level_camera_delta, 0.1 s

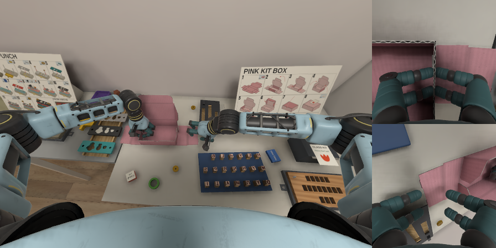R 50 537 307, -41 86 30, -88 -46 14, 37, tips 19 -27 112, 19 27 112, -19 26 112, -19 -27 113. L -213 573 318, 0 99 -12, -100 0 3, 0, tips 19 7 107, 19 -7 107, -19 -6 106, -19 7 106. Base. Head 0 56. Camera 567, 0 83 56, 100 0 0

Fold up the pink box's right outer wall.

R495519500501501501503t500499500i500502500m500502500r500498500 L500506499498500500500t500497498i500505496m500500502r500499503 B500500500 E500499
